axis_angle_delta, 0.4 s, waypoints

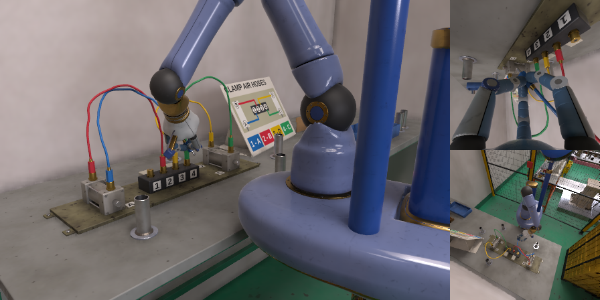R 431 0 160, 30 -64 -71, 89 -7 44, 4, tips 0 -6 141, 12 3 144, -11 2 144. Base. Camera -154 749 428, 51 -81 -29, -85 -53 -1

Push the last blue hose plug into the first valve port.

position: 5.4 4.2 0.3; rotation: 0.63 -0.76 -0.14 29.2; gripper: 0.0; thumb: 0.0 0.3 -0.1; index: -1.5 -0.4 -0.8; middle: 1.5 -0.4 -0.8
base: 0.0 0.0 0.0
